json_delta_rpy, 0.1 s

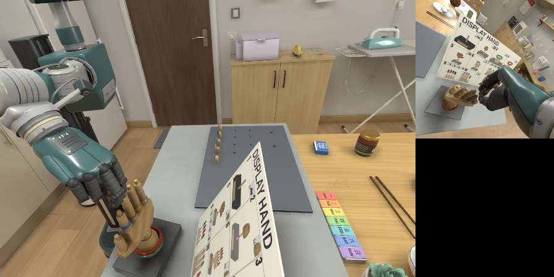R 314 -573 234, 5 -6 -100, 87 -49 7, 7, tips 15 35 124, 24 56 125, 6 58 125, -10 43 56, -22 42 51. Base. Camera 499 -838 513, -1 83 -55, 100 -5 -9

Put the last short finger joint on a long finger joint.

{"arm": {"position": {"x": -0.1, "y": 0.1, "z": -2.0}, "grip": 0.00}}
